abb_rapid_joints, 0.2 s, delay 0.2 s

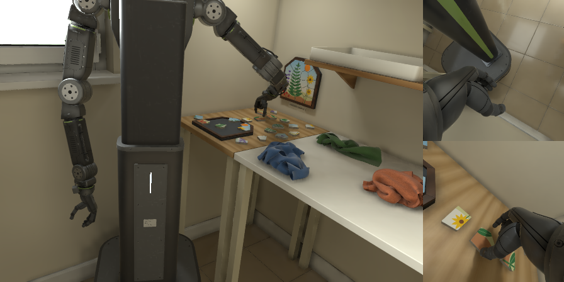R joints -5 53 5 58 94 -51 -68, 393 -565 838, -1 0 -100, 94 34 0, 34, tips 13 7 104, 12 72 105, 5 36 62, -8 34 55, -18 32 50. L joints -6 15 -105 27 -21 -13 35, -64 266 530, -8 60 -80, 6 80 60, 40, tips 13 -13 104, 18 -66 105, 3 -66 106, -10 -66 102, -23 -68 92. Torso joints 853. Base. Camera -1234 24 1335, 91 -19 -37, -18 -98 8
T_ROB_R: MoveAbsJ [-4.7,52.8,4.5,58.1,94.0,-50.7,-67.7], vmax, fine, tool0;
T_ROB_R: g_MoveTo 34.0;
T_ROB_R: Set_thumb [12.9,7.4,104.4];
T_ROB_R: Set_index [12.4,71.6,105.3];
T_ROB_R: Set_middle [5.1,36.4,62.2];
T_ROB_R: Set_ring [-8.3,33.8,55.3];
T_ROB_R: Set_little [-17.8,32.4,50.2];
T_ROB_L: MoveAbsJ [-6.5,15.3,-104.9,26.6,-20.9,-12.6,34.9], vmax, fine, tool0;
T_ROB_L: g_MoveTo 40.3;
T_ROB_L: Set_thumb [12.7,-12.9,104.4];
T_ROB_L: Set_index [17.6,-65.5,105.2];
T_ROB_L: Set_middle [3.4,-65.9,105.8];
T_ROB_L: Set_ring [-10.4,-66.0,102.2];
T_ROB_L: Set_little [-22.9,-68.1,91.8];
Set_torso [853.0];
Set_base [0.0,0.0,0.0];

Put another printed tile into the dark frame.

T_ROB_R: MoveAbsJ [-0.3,49.9,3.0,51.4,93.5,-50.7,-72.9], vmax, fine, tool0;
T_ROB_R: g_MoveTo 34.2;
T_ROB_R: Set_thumb [12.9,7.3,104.4];
T_ROB_R: Set_index [12.4,71.8,105.3];
T_ROB_R: Set_middle [5.1,36.4,62.3];
T_ROB_R: Set_ring [-8.2,33.7,54.4];
T_ROB_R: Set_little [-17.6,32.4,50.3];
T_ROB_L: MoveAbsJ [-6.5,15.2,-104.8,26.6,-21.0,-12.6,34.9], vmax, fine, tool0;
T_ROB_L: g_MoveTo 40.2;
T_ROB_L: Set_thumb [12.8,-13.2,104.0];
T_ROB_L: Set_ring [-10.4,-65.9,102.2];
T_ROB_L: Set_little [-22.6,-67.3,92.1];
